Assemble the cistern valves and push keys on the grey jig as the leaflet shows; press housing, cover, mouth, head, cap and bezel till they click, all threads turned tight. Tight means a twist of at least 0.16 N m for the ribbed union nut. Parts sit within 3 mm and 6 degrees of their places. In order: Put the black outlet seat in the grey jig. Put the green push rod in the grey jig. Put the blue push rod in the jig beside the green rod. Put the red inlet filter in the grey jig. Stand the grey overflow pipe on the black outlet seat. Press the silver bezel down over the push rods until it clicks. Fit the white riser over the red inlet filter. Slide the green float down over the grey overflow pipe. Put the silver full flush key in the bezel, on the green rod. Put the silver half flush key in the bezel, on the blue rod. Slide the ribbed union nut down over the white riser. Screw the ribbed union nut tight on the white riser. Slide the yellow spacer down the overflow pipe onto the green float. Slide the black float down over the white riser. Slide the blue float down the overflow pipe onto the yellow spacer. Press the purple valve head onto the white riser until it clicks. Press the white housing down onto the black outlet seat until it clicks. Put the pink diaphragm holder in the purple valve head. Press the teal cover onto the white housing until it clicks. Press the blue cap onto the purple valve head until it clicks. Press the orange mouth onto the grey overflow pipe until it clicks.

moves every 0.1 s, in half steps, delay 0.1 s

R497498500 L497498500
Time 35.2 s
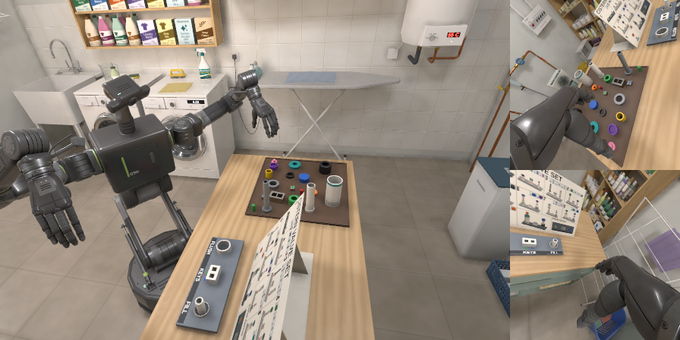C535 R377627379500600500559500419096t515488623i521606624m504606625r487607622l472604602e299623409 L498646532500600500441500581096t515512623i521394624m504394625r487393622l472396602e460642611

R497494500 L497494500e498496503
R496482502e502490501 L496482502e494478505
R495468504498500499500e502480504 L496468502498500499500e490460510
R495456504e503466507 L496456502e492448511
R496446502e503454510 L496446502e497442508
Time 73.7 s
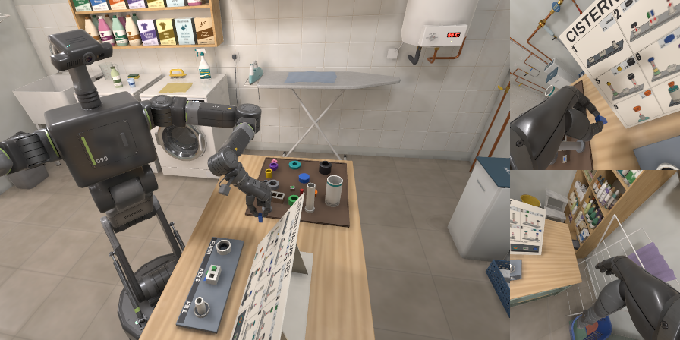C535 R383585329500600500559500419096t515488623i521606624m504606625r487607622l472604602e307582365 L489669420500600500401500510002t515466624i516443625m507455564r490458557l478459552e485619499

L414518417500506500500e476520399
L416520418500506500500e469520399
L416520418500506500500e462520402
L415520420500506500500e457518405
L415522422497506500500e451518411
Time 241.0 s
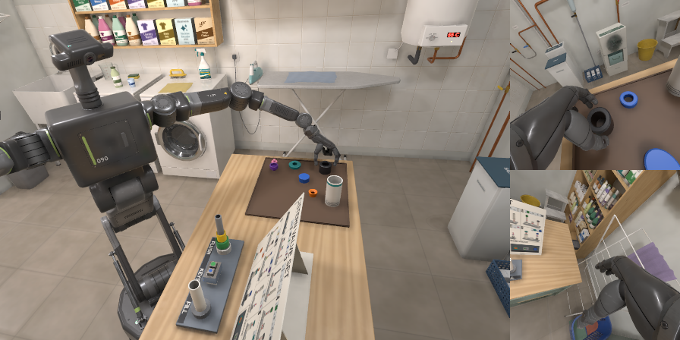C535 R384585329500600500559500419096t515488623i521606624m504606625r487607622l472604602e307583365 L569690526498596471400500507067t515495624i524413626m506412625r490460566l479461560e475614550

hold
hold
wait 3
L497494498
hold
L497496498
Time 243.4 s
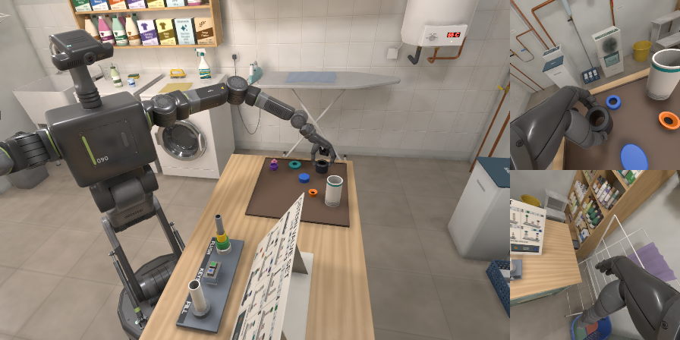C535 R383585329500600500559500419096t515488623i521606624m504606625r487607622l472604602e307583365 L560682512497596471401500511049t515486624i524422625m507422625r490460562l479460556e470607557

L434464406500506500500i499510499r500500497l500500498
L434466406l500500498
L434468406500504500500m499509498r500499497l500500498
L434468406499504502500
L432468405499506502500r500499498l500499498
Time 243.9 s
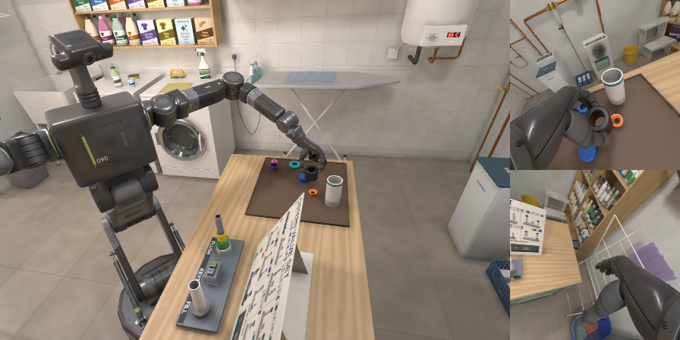C535 R383585329500600500559500419096t515488623i521606624m504606625r487607622l472604602e307583365 L544674489496596472401500514049t515486624i524422625m506423625r490459558l479460553e468605560

L434468406500506500500
L432468405500506500500
L434468406500506500500r500499499l500499499
L431466407499506502500
L431466407500508500500
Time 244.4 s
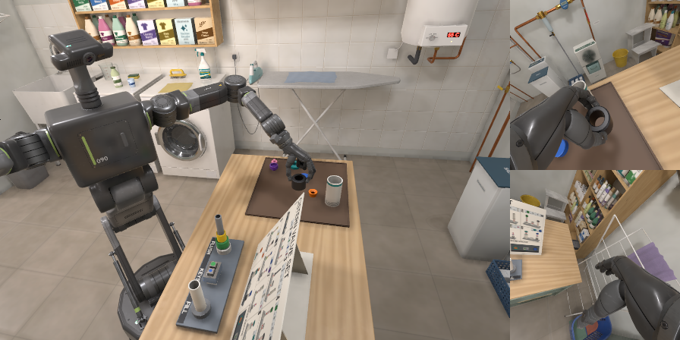C535 R384585329500600500559500419096t515488623i521606624m504606625r487607622l472604602e307583365 L528666465495596472402500519049t515486624i524422625m506423625r490458556l478458551e472608555

L430466408500508500500r499499499
L431464411500510500500e529516449
L428464412499512502500e528514446
L425466412500514500500e529510439
L424472414500514500500
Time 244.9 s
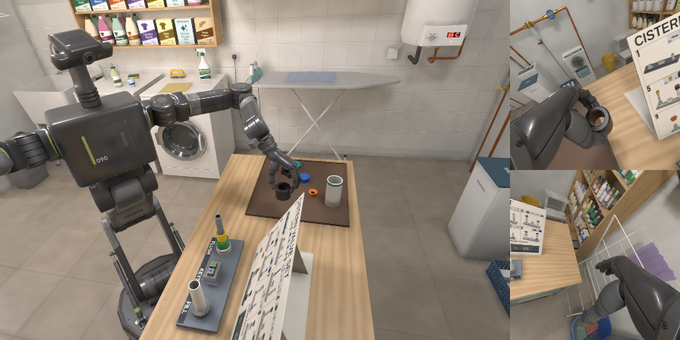C535 R383586329500600500559500419096t515488623i521606624m504606625r487607622l472604602e307583365 L511658443492596472404500528049t515486624i524422625m506423625r490457556l478458551e479612542

L423474411500514500500
L425482412500512500500
L426486411500510500500
L427488409500508500500
L426488408500506500500e513508396
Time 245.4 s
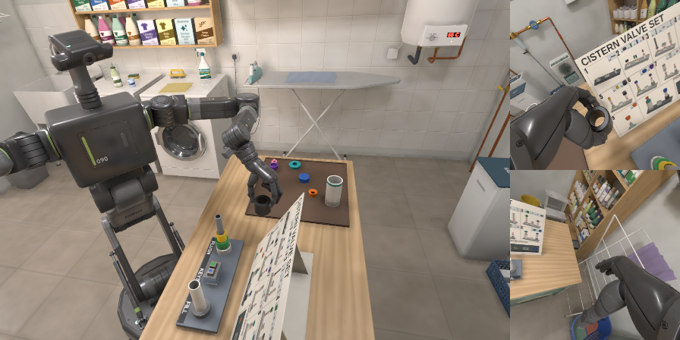C535 R383585329500600500559500419096t515488623i521606624m504606625r487607622l472604602e307583365 L492654420489596474407500537049t515486624i524422625m506423625r490457556l478458551e485616521

L427490406500506500500
L429492407500506500500
L429492407499506502500
L429492407498506499500
L430494408498504499500e478500396
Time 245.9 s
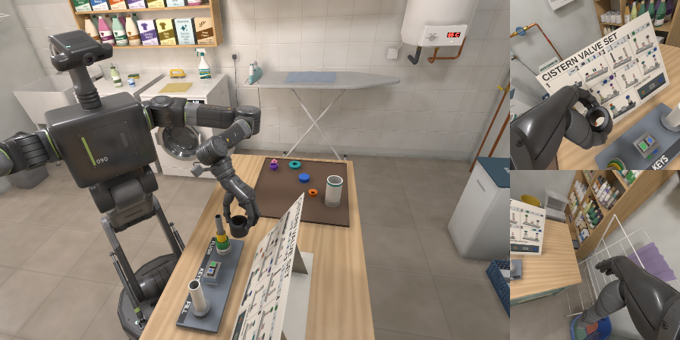C535 R383585329500600500559500419096t515488623i521606624m504606625r487607622l472604602e307583365 L475652396488596474409500542049t515486624i524422625m506423625r490457556l478458551e484618493

L430496408500504500500e469496392
L430496408500504500500e463498397
L429496407500506500500e456498400
L432498410498506499500e451498406
L437500416498506499500e448498414
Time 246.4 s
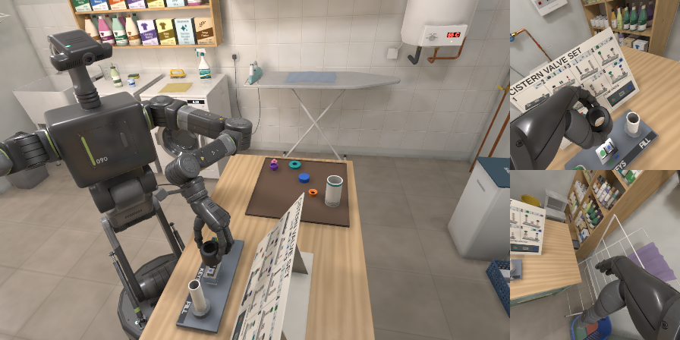C535 R383585328500600500559500419096t515488623i521606624m504606625r487607622l472604602e307583365 L457652372487596475411499546049t515486624i524422625m506423625r490457556l478458551e475617468

L447506433498506499500e456498434
L462508451e465502453
L480504476497502500500
hold
hold
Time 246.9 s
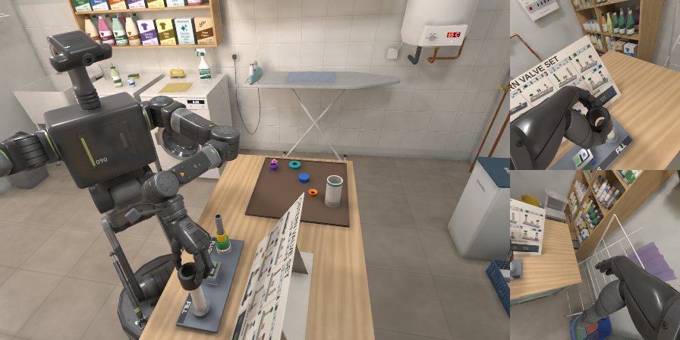C535 R383586328500600500559500419096t515488623i521606624m504606625r487607622l472604602e307583365 L449653361486596475412500548049t515486624i524422625m506423625r490457556l478458551e467617457

L502498504
hold
L500504503
L503512502500500503500
L505520503499500504500t500481497m501509498
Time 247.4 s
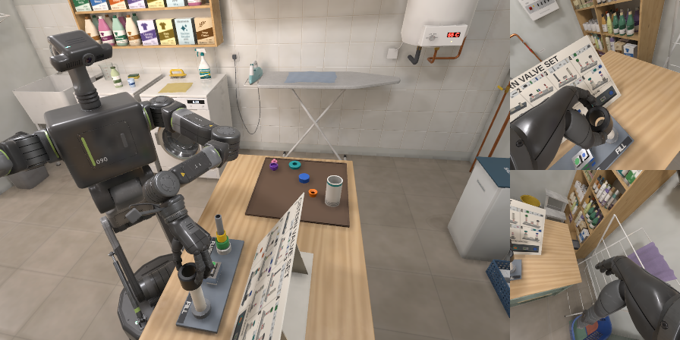C535 R383585328500600500559500419096t515488623i521606624m504606625r487607622l472604602e307583365 L449655361485596475412499548049t515486624i524422625m506423625r490457556l478458551e467618457

L505524503
L502534504
L502548504
L499560504
L500564503
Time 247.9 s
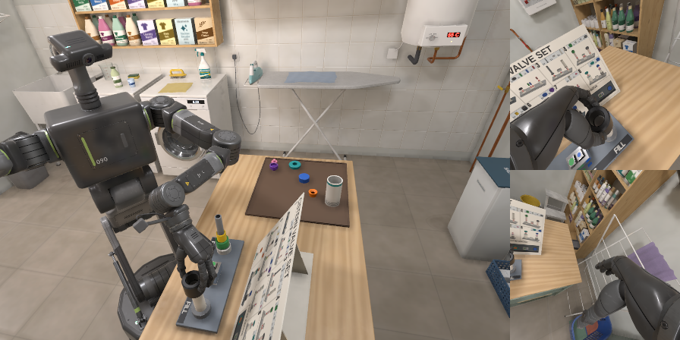C535 R383585328500600500559500419096t515488623i521606624m504606625r487607622l472604602e307583365 L450666361484595475413498548049t514486624i524422626m507422625r490457556l478458551e467624459

L500562503e493528503
L500564503t502482497e493526503
L499558504e493526503
L499550504e493524503
L500532503
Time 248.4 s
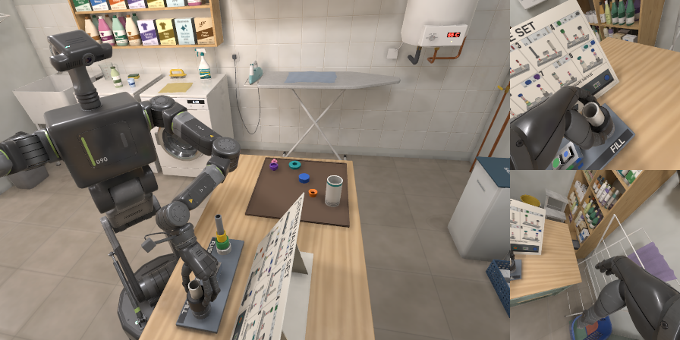C535 R383586328500600500559500419096t515488623i521606624m504606625r487607622l472604602e307583365 L450681361484595475412498548049t514487624i524423626m507422625r490457556l478458551e466631459

L500514503
L500502503
Lt503481497
hold
hold
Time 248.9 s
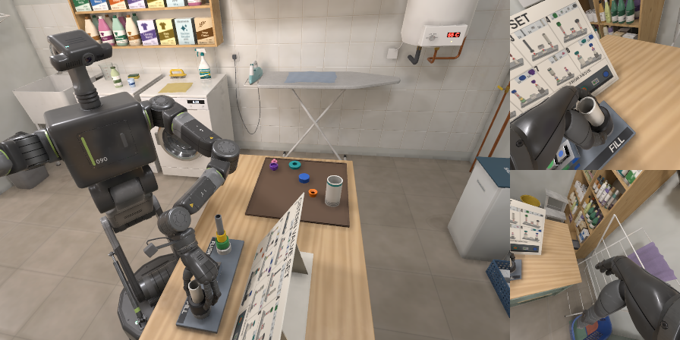C535 R383585328500600500559500419096t515488623i521606624m504606625r487607622l472604602e307583365 L450683361484595474412498548049t515487624i524422626m507423625r490457556l478458551e465632460

hold
L502498504
L504498505
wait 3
Lt501489499i499506499m500505499
Lt500498500i500501500m500501500
Lt500501500i500499500m500499500
L500494503t500501500i500498500m500498500
